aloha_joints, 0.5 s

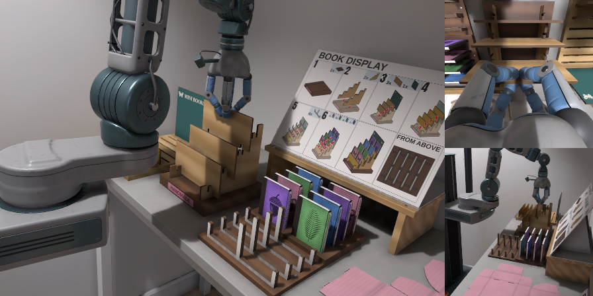R joints 1 -23 1 113 0 65 -31, 523 119 223, 2 1 -100, 60 80 2, 5, tips 0 -12 155, 12 0 156, 0 12 156, -12 0 156. Torso joints 592. Base. Camera 2 -690 492, 50 79 -36, 86 -51 8
[0.018, -0.410, 0.013, 1.969, 0.004, 1.140, -0.538, 0.03, 0.000, -0.012, 0.155, 0.012, 0.000, 0.156, 0.000, 0.012, 0.156, -0.012, 0.000, 0.156, 0.592, 0.000, 0.000, 0.000]

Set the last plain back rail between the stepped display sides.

[0.019, -0.412, 0.032, 1.996, 0.004, 1.092, -0.537, 0.00, 0.000, 0.007, 0.143, -0.020, 0.000, 0.131, 0.000, -0.022, 0.130, 0.021, 0.000, 0.131, 0.592, 0.000, 0.000, 0.000]
